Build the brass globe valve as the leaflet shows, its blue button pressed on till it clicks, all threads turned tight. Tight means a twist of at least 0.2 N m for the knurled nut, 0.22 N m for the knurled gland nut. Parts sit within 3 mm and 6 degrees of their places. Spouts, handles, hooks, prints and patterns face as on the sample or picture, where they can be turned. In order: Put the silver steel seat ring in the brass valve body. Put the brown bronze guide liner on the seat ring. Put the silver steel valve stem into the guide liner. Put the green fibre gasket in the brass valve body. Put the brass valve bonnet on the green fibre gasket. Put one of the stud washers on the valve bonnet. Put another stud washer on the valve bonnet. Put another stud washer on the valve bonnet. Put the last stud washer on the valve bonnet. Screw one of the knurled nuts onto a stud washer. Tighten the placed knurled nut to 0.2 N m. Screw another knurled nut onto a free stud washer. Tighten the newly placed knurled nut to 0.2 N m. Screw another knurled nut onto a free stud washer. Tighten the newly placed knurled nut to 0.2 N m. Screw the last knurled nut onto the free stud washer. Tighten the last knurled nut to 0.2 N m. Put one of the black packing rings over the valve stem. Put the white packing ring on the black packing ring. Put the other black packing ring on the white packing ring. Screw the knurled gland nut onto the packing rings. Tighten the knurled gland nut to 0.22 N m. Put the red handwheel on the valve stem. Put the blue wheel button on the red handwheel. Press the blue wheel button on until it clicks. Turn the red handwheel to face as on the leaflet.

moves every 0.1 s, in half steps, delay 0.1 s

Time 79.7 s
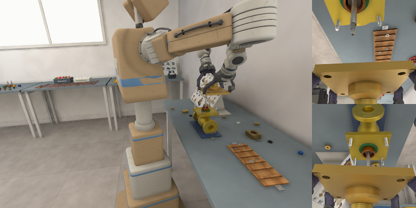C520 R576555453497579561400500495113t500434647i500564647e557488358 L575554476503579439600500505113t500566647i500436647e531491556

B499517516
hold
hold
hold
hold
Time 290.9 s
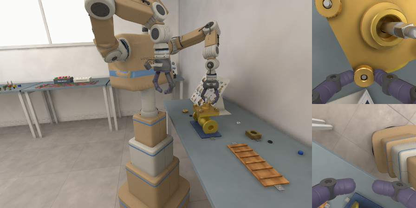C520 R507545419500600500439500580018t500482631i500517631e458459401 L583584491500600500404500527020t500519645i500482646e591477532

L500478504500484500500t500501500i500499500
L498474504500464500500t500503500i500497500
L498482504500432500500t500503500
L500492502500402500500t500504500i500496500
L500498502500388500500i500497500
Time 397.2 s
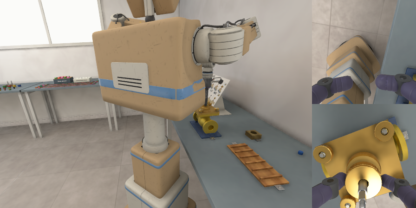C520 R572579478500600500462500407040t500471646i500528646e597487435 L497545522500600500595500532025t500521630i500480631e445459528

R500498496500606500500e498500502
R500498496500610500500
R501498494500610500500e498498502
R501498494500610500500
R501498494500610500500e498498502
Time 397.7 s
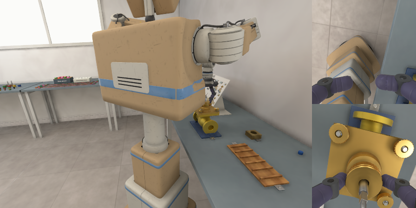C520 R572579478500600500402500480040t500471646i500528646e597487435 L497545522500600500595500532025t500521630i500480631e445459528

R501498494500610500500e500500500
R501498494500608500500e496494502
R498498496500610502500i500487497
R498496496502608500500i500486497e498500502
R498498496502610500500t500508498e498500502
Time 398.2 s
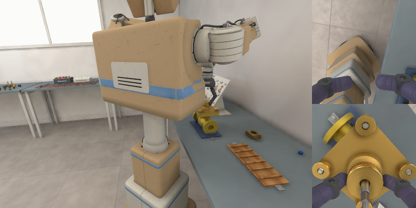C520 R573579478500600500424500564040t500472646i500529646e597487435 L497545522500600500595500532025t500521630i500480631e445459528

R498498496500610500500e498498502
R500498496500612502500
R500498496500610502500e504516500
R500498496500584500500
R500498496500544500500
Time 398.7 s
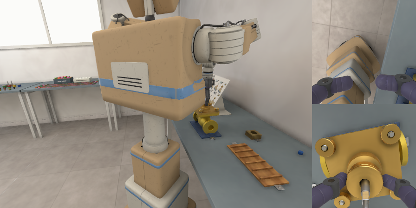C520 R572579478500600500523500597040t500472646i500529646e597488435 L497545522500600500595500532025t500521630i500480631e445459528

hold
Rt500507498i500488497
hold
R500496496t500504499i500494499
Rt500501500i500499500
Rt500498500i500502500
Rt500496500i500504500
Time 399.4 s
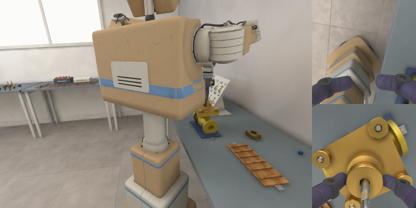C520 R572579478500600500541500591042t500471646i500530647e598489435 L497545522500600500595500532025t500521630i500480631e445459528

Rt500496500i500504500
Rt500497500
Rt500498500
Rt500498500
R498496498500492500500
R498494498500476500500
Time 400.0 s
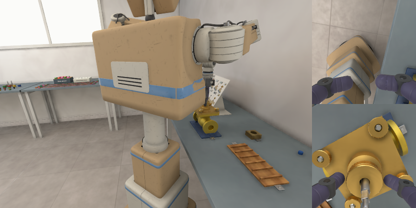C520 R573579478500600500541500591051t500466646i500534647e598489435 L497545522500600500595500532025t500521630i500480631e445459528

R500494496502448500500
R500496496502416500500
R500496496500394498500e490478503
R500496496500388498500
R500496498500388500500e488474503
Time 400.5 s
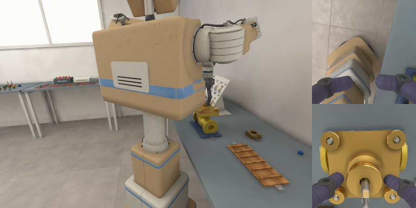C520 R572578478500600500484500599052t500466646i500534647e597486435 L497545522500600500595500532025t500521630i500480631e445459528

R498498496500388500500
R500498496500386500500
R500498496500390500500
R500498498500386500500e484474502
R500498496500386500500
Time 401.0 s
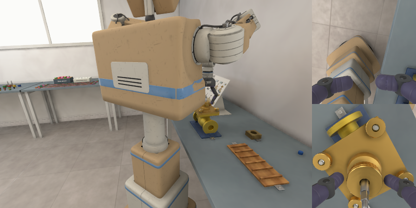C520 R572578478500600500407500537052t500466646i500534647e594480436 L497545522500600500595500532025t500521630i500480631e445459528

R500496496500386500500
R500496496500388500500
R500498498500390500500e492494503
R500498498500388500500e500504502
R500498496500388500500
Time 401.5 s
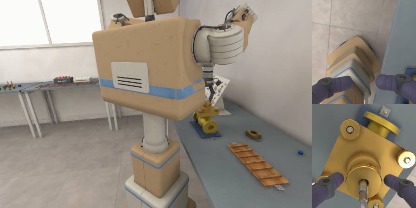C520 R572578478500600500415500447052t500466646i500534647e590475436 L497545522500600500595500532025t500521630i500480631e445459528

R500498496502386500500e500500500
R498496496502384500500e502504500
R498498496500388500500
R500498496500388498500e500504502
R500498498502388500500
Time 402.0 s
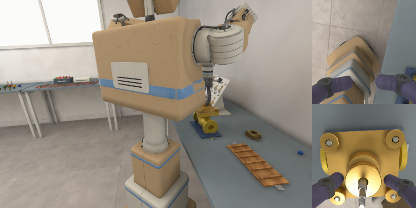C520 R572578478500600500512500401052t500466646i500534647e590474436 L497545522500600500595500532025t500521630i500480631e445459528

R500498496500388500500e502504500
R500496496500388500500e500504502
R500498496500402500500e502508502
R502502496500430500500
R500502496500460500500
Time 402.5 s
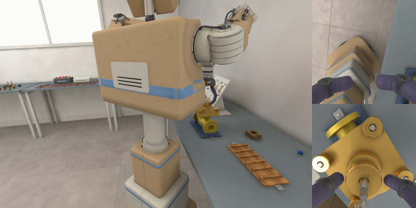C520 R572578478500600500590500456052t500466646i500534647e590475436 L497545522500600500595500532025t500521630i500480631e445459528

hold
hold
R500498498502500500500
Rt500505500i500495500
hold
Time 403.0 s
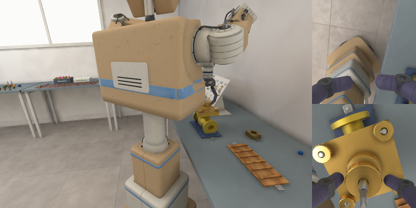C520 R572579478500600500596500472052t500466646i500534647e590475436 L497545522500600500595500532025t500521630i500480631e445459528

Rt500505500i500495500
Ri500496499
Rt500509498i500487497
R500498496t500514496i500479494
R500498496500508500500i500481494
R500498496500524500500t500514497
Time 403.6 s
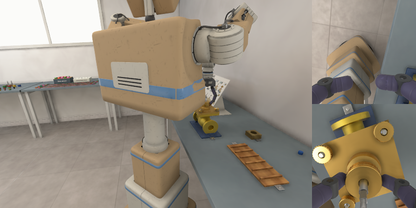C520 R572579478500600501596500472040t500471646i500527646e590475436 L497545522500600500595500532025t500521630i500480631e445459528

R500498496500550500500t500512497i500484496
R500498496500580500500t500511497i500486496
R500498496500600500500t500510498i500487497
R500498496500606500500t500509498i500488497
R500498496500608500500i500489497
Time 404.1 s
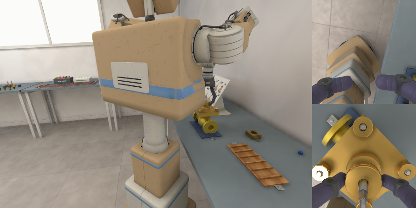C520 R572579478500600500575500433040t500471646i500527646e593478436 L497545522500600500595500532025t500521630i500480631e445459528

R500498496500608500500t500508498i500490498
R500498496500606500500
R500498496500606500500i500491498
R500498496500606500500e506520501
R500498496500606500500
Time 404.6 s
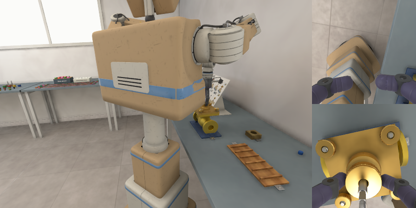C520 R572579478500600500476500403040t500471646i500528646e596485436 L497545522500600500595500532025t500521630i500480631e445459528

R500498496500606500500
R500498496500608500500e498502502
R500498496500608500500
R500498496500610500500e498498502
R500498496500610500500
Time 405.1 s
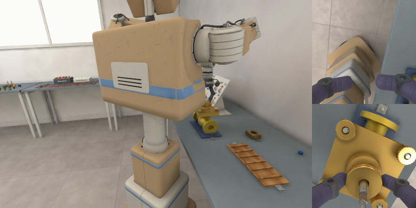C520 R572579478500600500410500456040t500471646i500528646e597487436 L497545522500600500595500532025t500521630i500480631e445459528

R501498494500608500500i500489497e498498502
R501498494500608502500e500500500
R500498496500608500500e498494500
R500498496500606500500
R500498496500606500500i500487497e498500502
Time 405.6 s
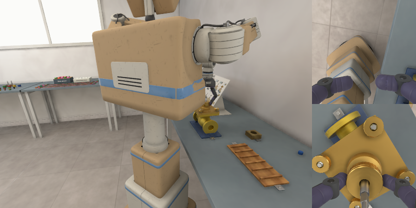C520 R572579478500600500414500551040t500472646i500529646e597487436 L497545522500600500595500532025t500521630i500480631e445459528

R500498496502606500500t500508498e500498500
R500498496502608500500i500486497e498498502
R500498496500610500500
R500498496500606500500e500512502
R500498496500584500500
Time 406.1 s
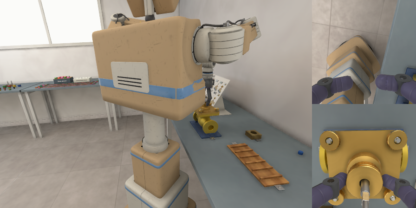C520 R572579478500600500504500600040t500472646i500528646e597488436 L497545522500600500595500532025t500521630i500480631e445459528

R500498496500540500500i500488497
R500498496
R500498496502502500500
hold
R500498496500500500500
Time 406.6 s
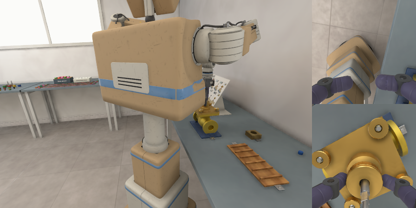C520 R572579478500600500540500591040t500472646i500528646e597489435 L497545522500600500595500532025t500521630i500480631e445459528

Rt500503499i500494499
R500496496t500499500i500499500
Rt500498500i500502500
Rt500496500i500504500
Rt500496500i500504500
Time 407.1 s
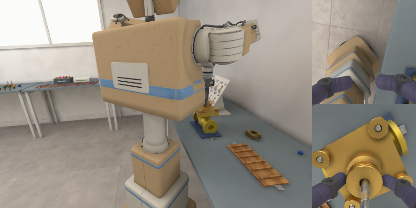C520 R572579478500600500541500591044t500470646i500530647e597489435 L497545522500600500595500532025t500521630i500480631e445459528

hold
hold
Rt500499500
R500496496500492500500
R500494496500476500500
R500494496500450500500
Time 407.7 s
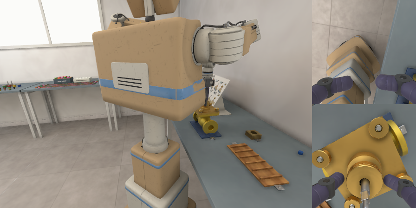C520 R572579478500600500539500592051t500466646i500533647e597489435 L497545522500600500595500532025t500521630i500480631e445459528

R498496498500424500500
R498496498500408500500
R500498496500402500500e494482501
R500498496500398500500
R500498496500402500500
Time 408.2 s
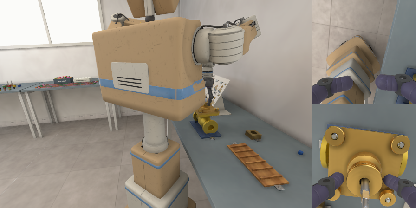C520 R572578478500600500471500596051t500466646i500533647e596485436 L497545522500600500595500532025t500521630i500480631e445459528

R498498496500400500500e488478503
R498496496500398500500
R500496498500400500500
R500498498500402500500
R500498496500400500500e486480502
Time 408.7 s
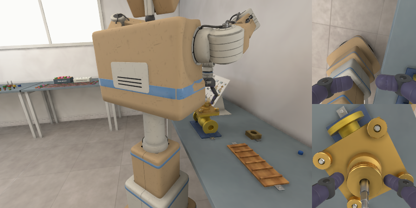C520 R572578478500600500407500536051t500466646i500533647e593480436 L497545522500600500595500532025t500521630i500480631e445459528

R500496496500398500500
R500498496500412500500
R500502498500436500500
R500502496500464500500
R500500496502484500500
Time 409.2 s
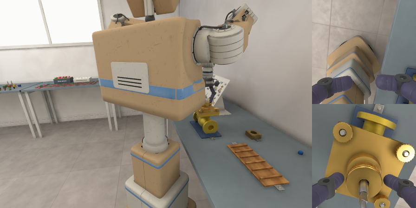C520 R572579478500600500409500458051t500466646i500533647e590476437 L497545522500600500595500532025t500521630i500480631e445459528

hold
R500498496500500500500
Rt500511500i500490500
Rt500506499i500490498
Rt500503500i500496500
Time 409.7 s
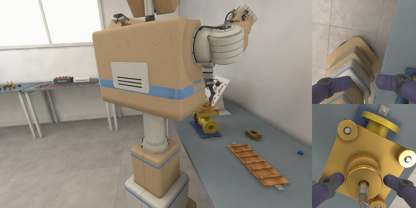C520 R572579478500600500413500451050t500466646i500533647e590475437 L497545522500600500595500532025t500521630i500480631e445459528

Rt500507498i500490497
Rt500518495i500475492
Rt500527490i500462484
R500496498500508500500t500527490i500462483
R500496498500524500500t500528490i500462483
R498496498502542500500
R498496498502558500500i500461483
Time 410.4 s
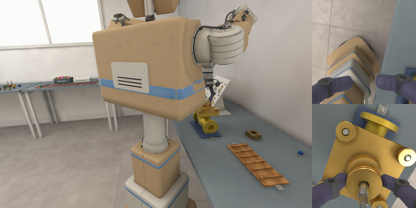C520 R573579478500600500409500458038t500473645i500527646e590476437 L497545522500600500595500532025t500521630i500480631e445459528

R500496498500566500500
R500496498500570500500
R500496496500566500500
R500496496500562500500
R500498496500560500500
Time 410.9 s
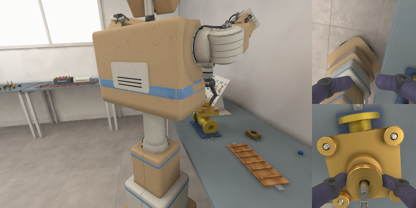C520 R572579478500600500400500508038t500473646i500528646e593480436 L497545522500600500595500532025t500521630i500480631e445459528

R500498496500558500500
R500498496500558500500
R500498496502558500500e504510500
R500496496502548500500
hold
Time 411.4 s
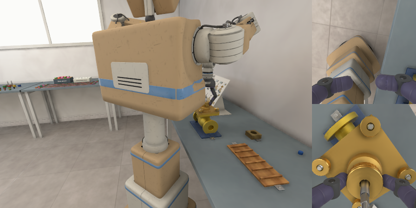C520 R572579478500600500420500561038t500473646i500528646e595483436 L497545522500600500595500532025t500521630i500480631e445459528

R504498500500510500500
hold
hold
Rt500513496i500479494
Rt500499500i500499500
Rt500498500i500502500
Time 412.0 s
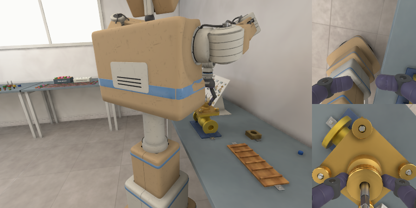C520 R572579478500600500428500569038t500473646i500528646e595484436 L497545522500600500595500532025t500521630i500480631e445459528

Rt500497500i500503500
hold
hold
hold
Rt500499500
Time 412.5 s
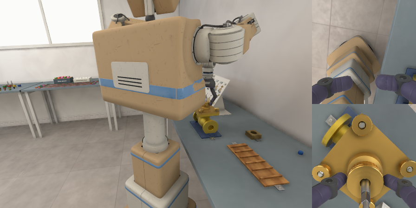C520 R573579478500600500428500570045t500470646i500532647e595484436 L497545522500600500595500532025t500521630i500480631e445459528

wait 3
Rt500499500
Rt500504500i500495500
hold
Rt500504500i500495500
Rt500503499i500493498
Rt500514496i500478493
Rt500524491i500465485
Rt500527490i500461483
Ri500461483
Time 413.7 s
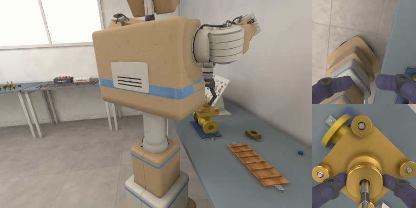C520 R573579478500600500428500570039t500473645i500528646e595484436 L497545522500600500595500532025t500521630i500480631e445459528

R498496496500508500500
R498496496500524500500
R500496496500530500500
R500496496502526500500
R500496496502518500500
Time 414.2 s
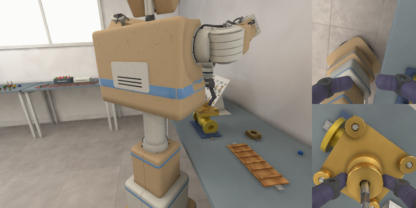C520 R572579478500600500438500578038t500473645i500528646e596484436 L497545522500600500595500532025t500521630i500480631e445459528

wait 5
R500494498
hold
hold
R500496496500506500500
R500496496500510500500
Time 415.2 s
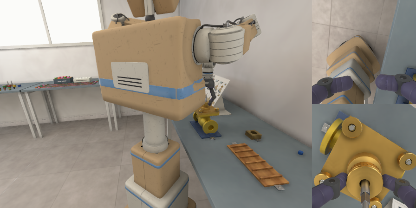C520 R572579478500600501443499582038t500473645i500528646e596485436 L497545522500600500595500532025t500521630i500480631e445459528

R500496496500510500500
R500496496500508500500t500520493i500469489
Rt500507498i500489497
Rt500499500i500501500
Rt500497500i500503500
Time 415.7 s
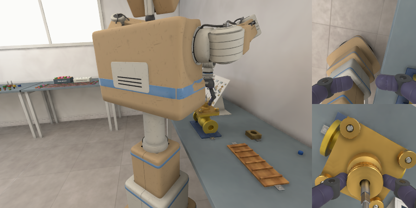C520 R572579478500600500447500585039t500473645i500529646e596485435 L497545522500600500595500532025t500521630i500480631e445459528

Rt500495500i500504500
Rt500493500i500505500
hold
Ri500502500
hold
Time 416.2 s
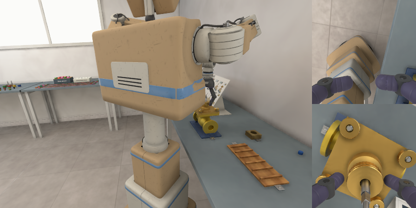C520 R573579478500600500448500585053t500465645i500534646e596485435 L497545522500600500595500532025t500521630i500480631e445459528

hold
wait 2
R498478496
R500456496
R505430492
R510416483t500494500i500507500e503444476
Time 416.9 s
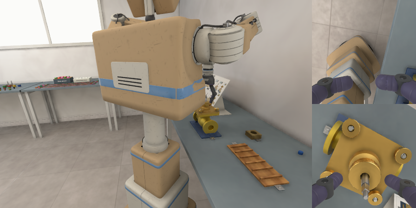C520 R573573478500600500448500585054t500464645i500535646e596483435 L497545522500600500595500532025t500521630i500480631e445459528

R522416468500502500500t500482500i500519500e510434461
R536432450t500481500i500519500e522438446
R552462431500504500500i500514500e542462434
R561492418498508500500
R566518417498508500500
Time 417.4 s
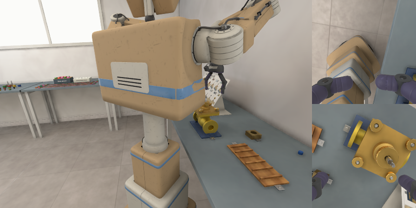C520 R580557469500600501449499586091t500445646i500553647e602468422 L497545522500600500595500532025t500521630i500480631e445459528

R563532421498508500500t500500501
R559538420498508500500
R559538420500508500500
R559540420500508500500e539528424
R561540420500508500500e533534423
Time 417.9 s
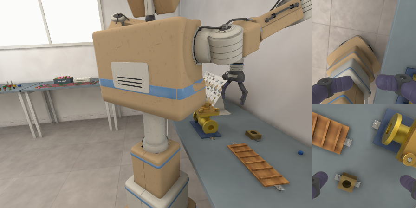C520 R598567446500600501457499590095t500444646i500555647e617474402 L497545522500600500595500532025t500521630i500480631e445459528

R561540420500508500500
R561540420498508498500
R559540422498508498500
R559538422500508498500
R559538420500508500500
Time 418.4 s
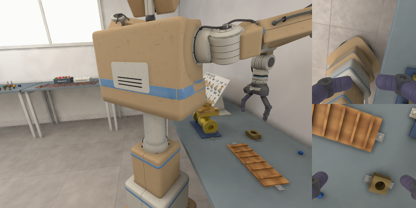C520 R615578425500600500464499593095t500444646i500555647e624483380 L497545521500600500595500532025t500521630i500480631e445459528

R559538420500508500500
R559540422500508498500
R559540422498508498500e491540441
R559540422498510498500e488540442
R559538422500510498500e485534452
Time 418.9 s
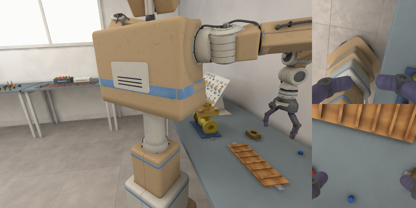C520 R630588406499600501470499595095t500444646i500555647e623494359 L497545521500600500595500532025t500521630i500480631e445459528

R559538422500508498500e486528460
R559538422500508498500e489522473
R559538424498508498500
R559536424498508498500
R554534430500506498500
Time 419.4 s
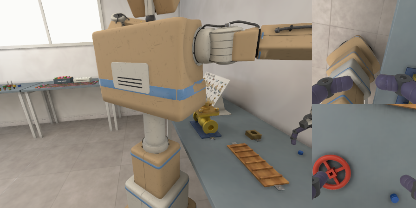C520 R647600385499600500478499597095t500444646i500555647e619501349 L497545521500600500595500532025t500521630i500480631e445459528

R550532433500506498500
R538524450500506498500
R524514468
R510504485
hold
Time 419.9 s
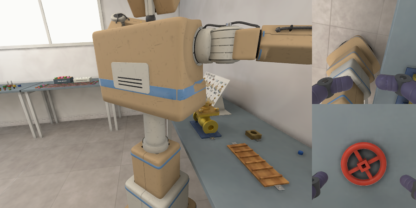C520 R659608370499600501482499598095t500444646i500555647e620504350 L498545521500600500595500532025t500521630i500480631e445459528

hold
hold
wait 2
R496496502
R494496503
R494496503
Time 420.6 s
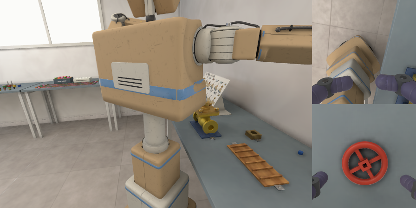C520 R659608370500600500482499598095t500444646i500555647e620504350 L497545521500600500595500532025t500521630i500480631e445459528

hold
hold
R496514500
R496532500
R496546500
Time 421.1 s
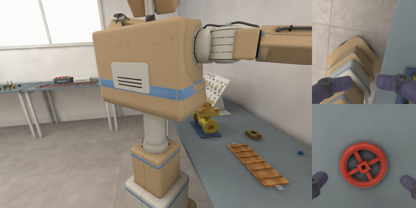C520 R658611370500600501482499598095t500444646i500555647e620504350 L497545521500600500595500532025t500521630i500480631e445459528

R496550502
R496538500
R498520500
R498508500
hold
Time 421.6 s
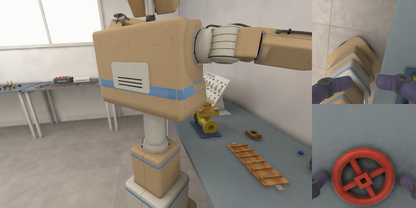C520 R658621370499600500483499598095t500444646i500555647e621510356 L497545521500600500595500532025t500521630i500480631e445459528

hold
R496498500498500500500t500506500i500494500
Rt500512500i500488500
hold
Ri500488500
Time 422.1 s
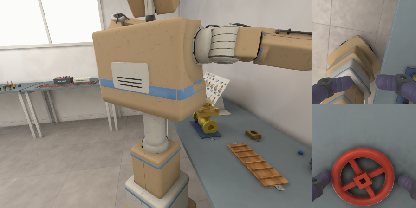C520 R658621370500600500483500598083t500451646i500551646e621510357 L497545521500600500595500532025t500521630i500480631e445459528

Rt500505500i500486500
Rt500516499i500470497
Rt500526496i500457491
Ri500459491
Rt500530494i500456489
Rt500530494
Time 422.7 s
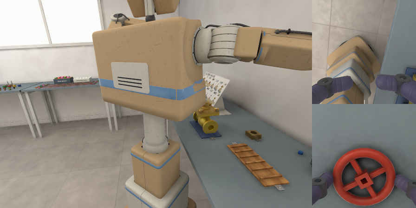C520 R658621370500600500483500598076t500454646i500546646e621510356 L497545521500600500595500532025t500521630i500480631e445459528

hold
R496496498i500455489
R494482501
R489466511
R472456531500494500500
R456452553500488500500
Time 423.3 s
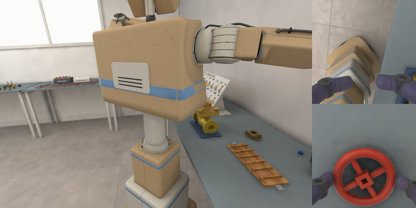C520 R657617372500600500482500598076t500454646i500546646e621508355 L498545521500600500595500532025t500521630i500480631e445459528

R444452566500486500500
R440450572500484500500
R437452573500484500500
R437452575500484500500
R437452575500484502500
